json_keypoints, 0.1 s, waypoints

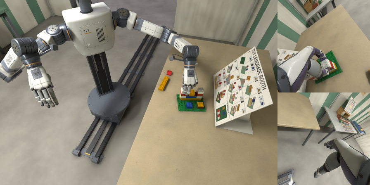R 540 -315 272, 0 0 -100, 100 0 0, 96, tips 15 -12 123, 21 106 124, 4 106 125, -13 107 122, -28 104 102. L 676 348 88, 1 -2 -100, -89 45 -1, 30, tips 15 -22 124, 24 -67 126, 7 -67 125, -10 -43 56, -22 -42 51. Base. Camera 1154 -161 838, -60 26 -76, 44 90 -3
{"right": {"points": [539.7, -314.5, 392.5, 481.6, -314.6, 272.5, 597.6, -314.5, 272.5], "thumb": [15.0, -12.0, 123.1], "index": [21.1, 105.6, 124.2], "middle": [4.0, 106.3, 125.3], "ring": [-12.5, 106.7, 121.6], "little": [-28.1, 104.4, 102.2]}, "left": {"points": [675.0, 350.0, 207.8, 653.4, 359.4, 87.5, 698.2, 337.0, 88.2], "thumb": [15.3, -21.9, 124.3], "index": [24.2, -66.6, 125.8], "middle": [7.1, -67.4, 125.1], "ring": [-10.3, -42.9, 55.7], "little": [-22.0, -42.1, 50.9]}, "base": [0.0, 0.0, 0.000]}

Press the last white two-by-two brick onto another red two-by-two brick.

{"right": {"points": [539.4, -314.7, 392.7, 481.5, -314.8, 272.7, 597.5, -314.7, 272.8]}, "left": {"points": [675.9, 349.8, 219.5, 643.9, 363.9, 99.5, 706.7, 332.5, 99.6], "thumb": [15.3, -11.9, 124.3], "index": [24.2, -80.6, 125.8], "middle": [7.1, -79.4, 125.1], "ring": [-9.8, -40.9, 58.2], "little": [-21.5, -40.6, 53.9]}, "base": [-0.2, 0.2, 0.000]}
